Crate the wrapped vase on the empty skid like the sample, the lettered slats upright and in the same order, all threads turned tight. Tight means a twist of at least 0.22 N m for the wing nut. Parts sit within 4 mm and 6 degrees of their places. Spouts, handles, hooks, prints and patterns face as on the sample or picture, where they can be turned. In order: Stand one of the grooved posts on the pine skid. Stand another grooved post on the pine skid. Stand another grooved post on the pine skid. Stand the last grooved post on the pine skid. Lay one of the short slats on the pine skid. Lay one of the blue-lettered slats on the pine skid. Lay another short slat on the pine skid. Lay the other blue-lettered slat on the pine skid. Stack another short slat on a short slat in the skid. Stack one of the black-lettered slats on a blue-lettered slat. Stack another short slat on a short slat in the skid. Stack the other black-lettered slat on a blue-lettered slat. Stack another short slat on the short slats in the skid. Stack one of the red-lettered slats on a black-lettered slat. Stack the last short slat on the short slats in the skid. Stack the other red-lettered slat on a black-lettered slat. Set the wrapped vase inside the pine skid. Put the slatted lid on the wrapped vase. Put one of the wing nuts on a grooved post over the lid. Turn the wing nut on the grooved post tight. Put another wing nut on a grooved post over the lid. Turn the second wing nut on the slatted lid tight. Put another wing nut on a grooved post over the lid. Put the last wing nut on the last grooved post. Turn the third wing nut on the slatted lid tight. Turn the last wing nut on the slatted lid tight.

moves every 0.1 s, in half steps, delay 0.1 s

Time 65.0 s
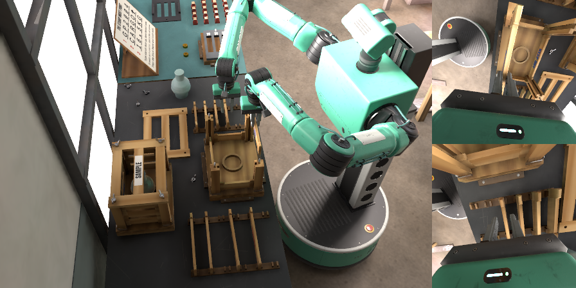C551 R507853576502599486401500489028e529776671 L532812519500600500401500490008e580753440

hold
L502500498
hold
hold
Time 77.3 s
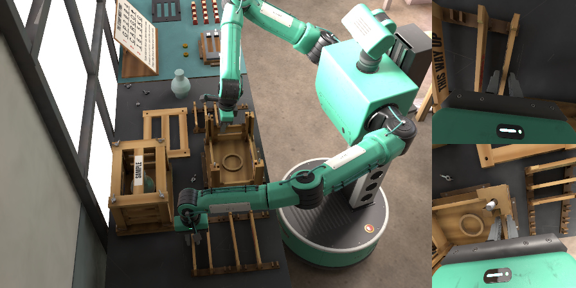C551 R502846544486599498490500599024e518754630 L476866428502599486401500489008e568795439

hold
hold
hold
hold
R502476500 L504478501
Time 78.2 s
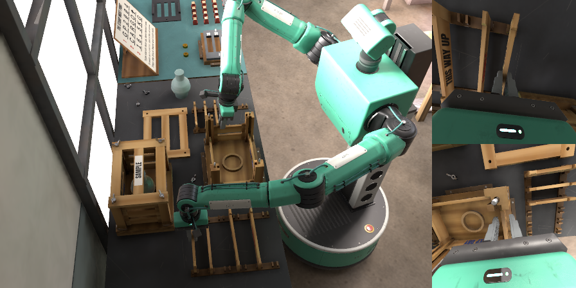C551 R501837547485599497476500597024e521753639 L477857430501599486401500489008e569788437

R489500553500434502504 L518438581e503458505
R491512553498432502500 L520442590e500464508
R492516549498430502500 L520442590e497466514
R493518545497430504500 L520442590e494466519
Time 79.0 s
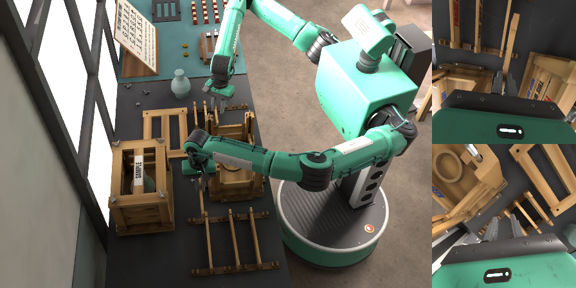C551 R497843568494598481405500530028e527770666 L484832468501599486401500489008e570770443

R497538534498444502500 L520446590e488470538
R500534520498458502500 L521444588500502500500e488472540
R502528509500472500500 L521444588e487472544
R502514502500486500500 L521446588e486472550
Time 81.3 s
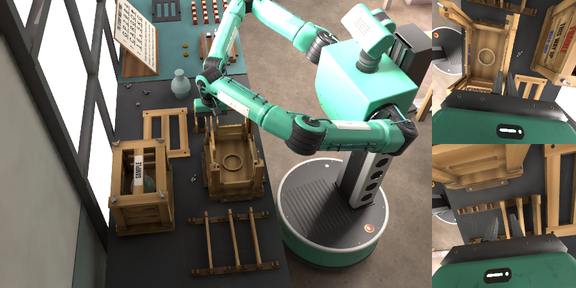C551 R496853574502598479401500489028e528777670 L492813513501599486401500490008e565759462

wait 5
L502514498
L502528498
L501534496500498498500
L503532496
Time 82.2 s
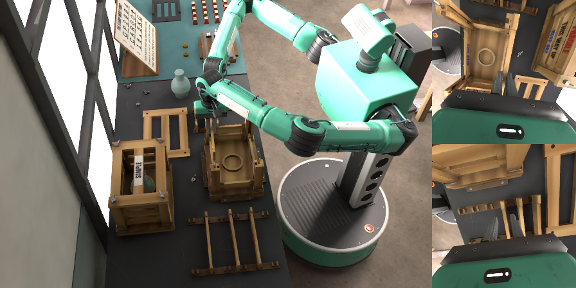C551 R496853574502598479401500489028e528777670 L492817513501599486401500490008e564762462

L504524499500500500500
L504514501
L502510500
L502510498
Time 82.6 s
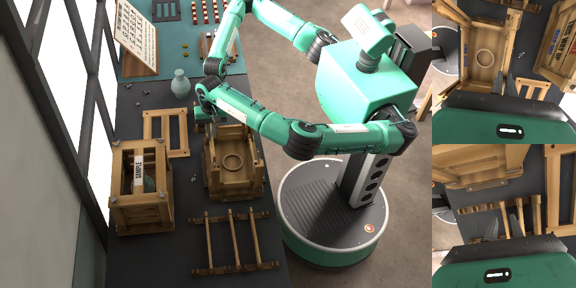C551 R496853574502598479401500489028e528777670 L492822513502599486401501489008e563764461

hold
hold
hold
hold
L502516498e497506504
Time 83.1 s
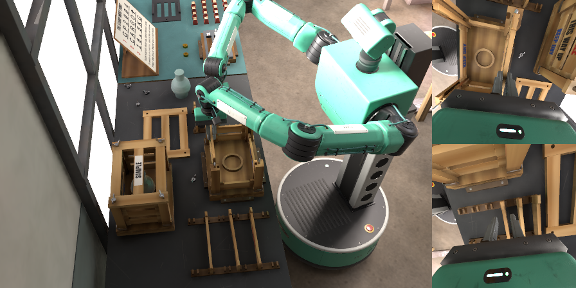C551 R496853574502598479401500489028e528777670 L492823513502599486401501489008e563764461

L502536498e494516501
L502556498e490528500
R500500498 L502566498e490534498
R502512498 L504566501e490536498
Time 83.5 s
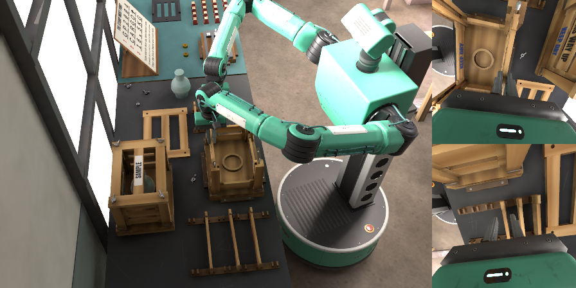C551 R496853574502598479401500489028e528777670 L492831513502599486401501489008e562767461

R502526498 L502554498e490532500
R504538499 L502538498e494524501
R504542499 L502526498
R502532498502500502500 L502520500
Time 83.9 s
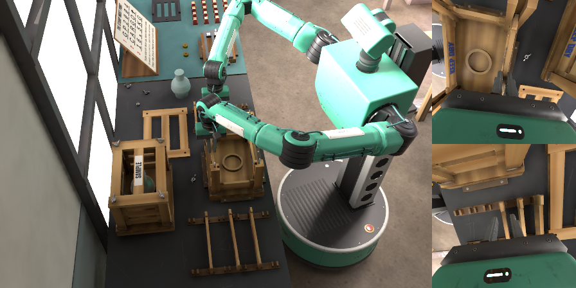C551 R496858574503598479401500489028e527778669 L492843513502599486401501489008e560773460

R502520498 L504514499
R502510498 L504506499
hold
R502498498 L502502498
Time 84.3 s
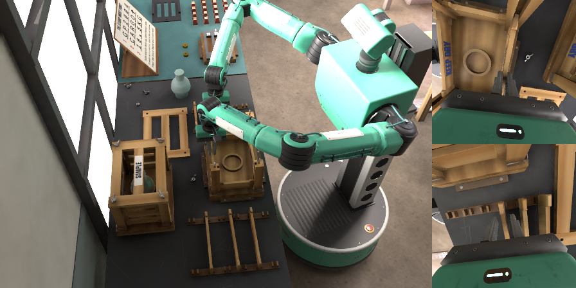C551 R496864574502598480401499489028e526780668 L492847513502599486401500489008e560775460

R502498498500500500472 L502504498500500500516
hold
hold
hold
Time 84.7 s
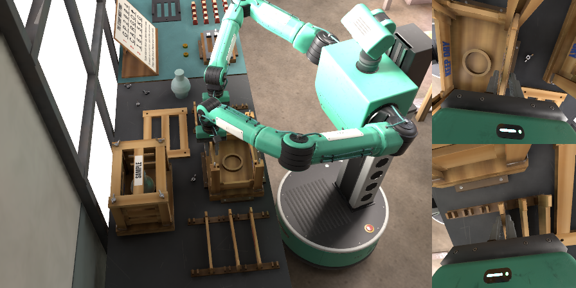C551 R496864574502598480401500489008e526780668 L492847513502599486401500489024e560775460

hold
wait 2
R502474500 L502476498
R502448500e507480504 L502450498
R502422498500508500500e511470506 L505424497502500500500
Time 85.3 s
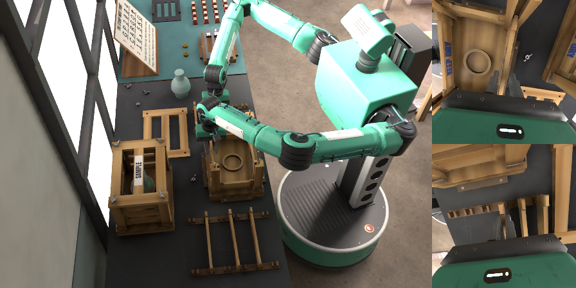C551 R496859574502598479401499489008e527778669 L492842513502599486401500489024e561773460

R502402498500518500500e515466507 L509408494
R500390498500526500500e517464508 L519404479504500501500
R500388498500530500500e516462503 L529418459504500501506
R501390494500534500500e515458499 L542452435
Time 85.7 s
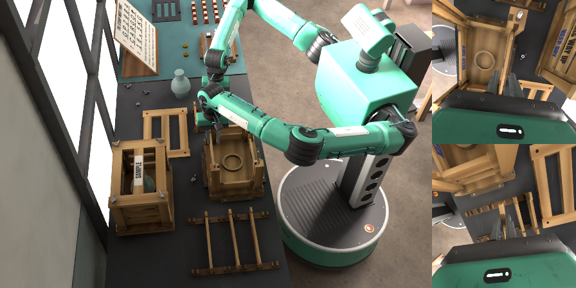C551 R496836574498598479400499507008e531770671 L495823508501599488401500489025e566763454

R503392486500536500500 L551490421504498501500
R505398468500538500500 L554518417e550506416
R507408448502540498500 L552532417504500499500e549512422
R509432426502542500500 L548538418504500499500e550522425
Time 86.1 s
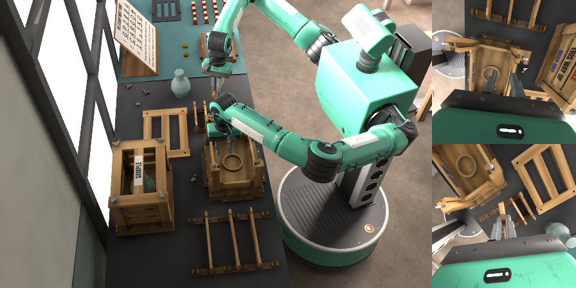C551 R497814568492598481407500536008e532759666 L506825491501600491401500489030e577763436

R513454407500544500500 L542540415504498501500e549528430
R515476397500544500500 L534540413504500501500e550528437
R516490395500544500500 L529540410504500499500e549530443
R516496393498544502500 L521540408504498499500e545534448
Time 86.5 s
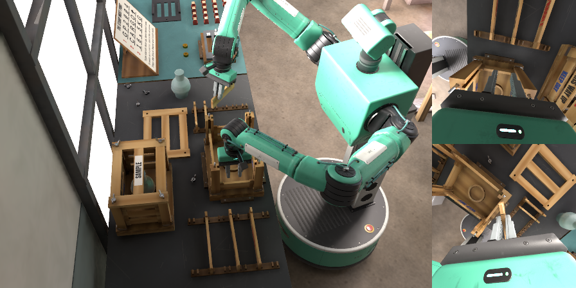C551 R499808546487598485424500565008e527746645 L514835472501600494401500488030e589769421

R516498393498544502500 L513540407504498501500e542534456
R516498395500544502500 L505540407504500501500e538530463
R517498397500542500500 L499538408504500501500
R517498397500540500500 L494536409
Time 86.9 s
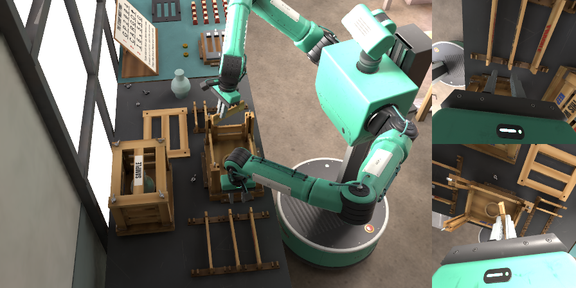C551 R502808525482598489446499584008e526739626 L515843453501600497401500488030e596774414

R515498397500540500500e511484376 L492540411502500502500
R518496395498536502500 L493538417502500502500
R517498397498534502500 L496536430502500500500
R516502405498530502500 L498530453
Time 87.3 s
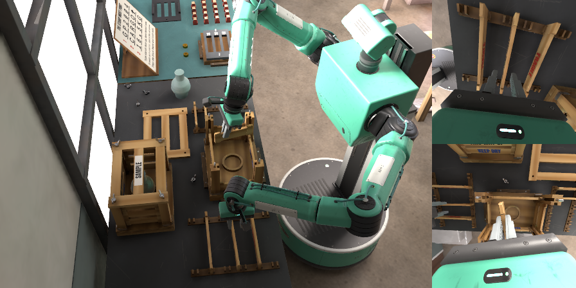C551 R506808499480598495476500597008e530736592 L513853432500600500401500488030e602783408

R513506417500524500500 L497522475
R510510443500516500500 L498510491
R507510467498508502500
R502506488498504502500
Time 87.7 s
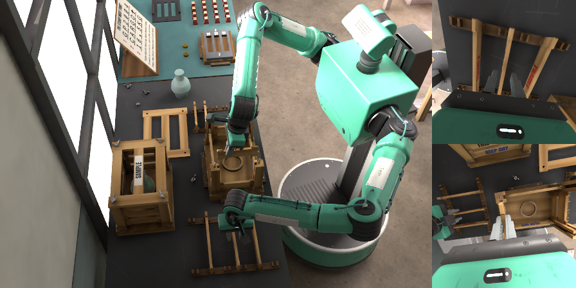C551 R508810485479598498489500599008e533739577 L513856428500600500401500487030e602785408

hold
hold
L502498502
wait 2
R501498506 L501498504
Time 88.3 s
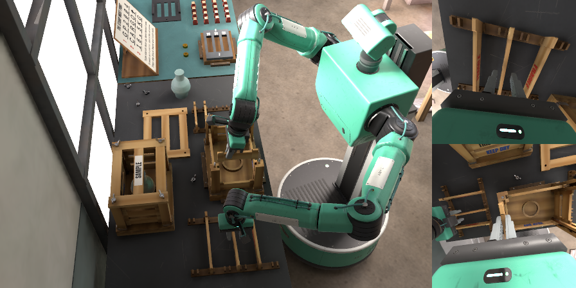C551 R508811484479598498489500599008e533739576 L513856428500600500401500487030e602785408

R500498508 L501496506
L501496506
hold
hold
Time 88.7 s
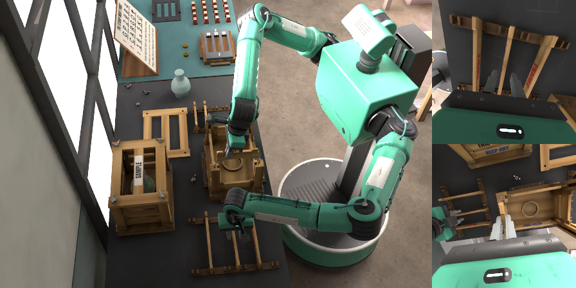C551 R507811485479598498489500599008e533739577 L513856429500600500401500488030e602785408

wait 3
R502514502
R502528502
R502534502
R502532502500500498500
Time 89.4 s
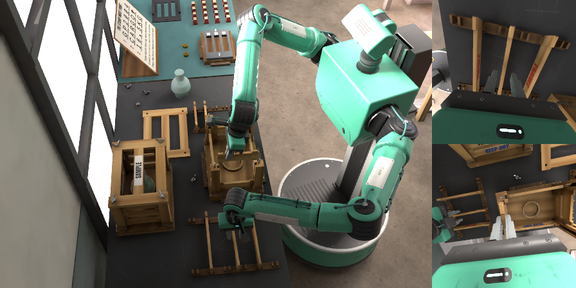C551 R507814485479598498489500599008e532740576 L513856429500600500401500487030e602785408

R501526504
R501516504
R501510504
R502508502
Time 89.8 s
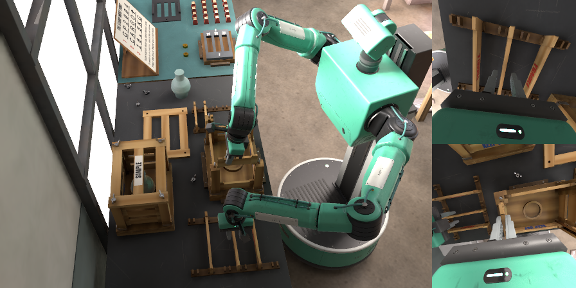C551 R507820485480598498489500599008e530742576 L513856429500600500401500488030e602785408

R502504502
hold
hold
R502516502e500506490
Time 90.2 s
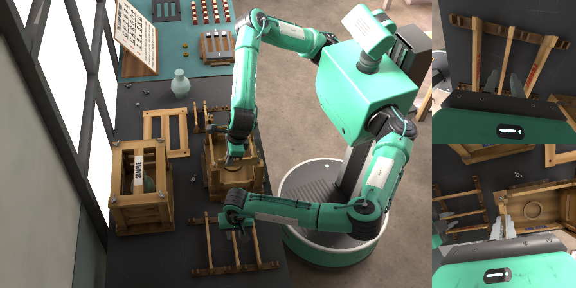C551 R507821485480598498489500599008e530743575 L513856429500600500401500488030e602785408

R502536502
R502556502
R501568504 L502502502
R501564504 L502512502e491504504
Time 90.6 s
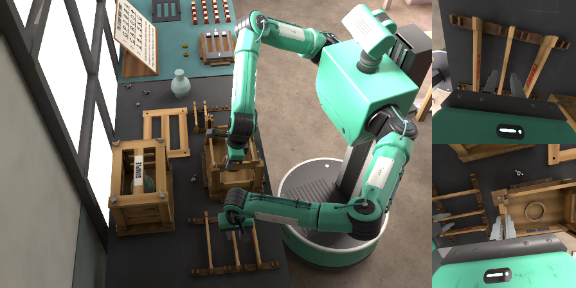C551 R507831485480598498489500599008e529747573 L513856429500600500401500487030e602785408

R502556502 L502526502e491508504
R504540503 L501536504
R504526503 L502540502
R502518502 L502532502
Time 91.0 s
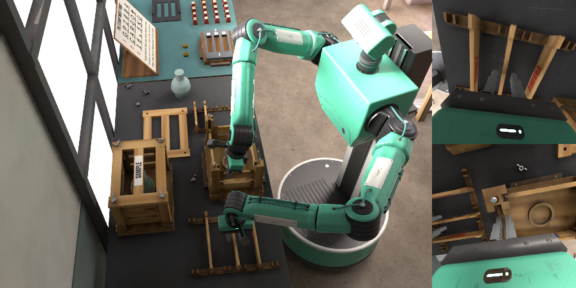C551 R508842485480598498489500599008e527751571 L513863429500600500401500488030e601787408

R500514502 L502522502
L502510502
R501500504
hold
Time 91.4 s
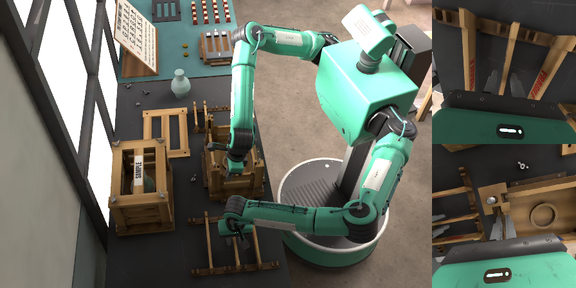C551 R507845485480598498489500599008e527752571 L513867429500600500401500488030e601789408

R502502502500500500516 L500498502500500500470
hold
hold
hold
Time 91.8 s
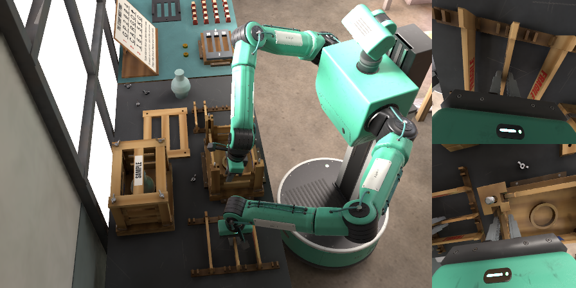C551 R508845485480598498489500599024e527752570 L513868429500600500401500488008e601789408

R502496502
hold
hold
hold
R502476502 L502474502
